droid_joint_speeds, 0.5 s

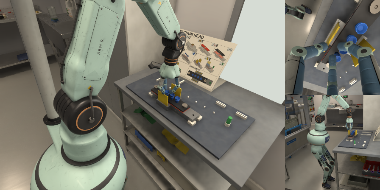R joints -4 14 118 1 43 3, 393 36 126, -4 2 -100, 100 0 -4, 24, tips 0 -20 147, 17 10 147, -17 10 147. Torso joints 282. Base. Camera -92 -391 597, 48 62 -62, 78 -62 -2

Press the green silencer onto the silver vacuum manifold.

[0.45, 0.23, -0.38, 0.03, 0.14, -0.46, 0.81, 0.000, 0.000, 0.000, 0.000, 0.000, 0.000, 0.000, 0.000, 0.000, 0.000, 0.000, 0.000, 0.000]
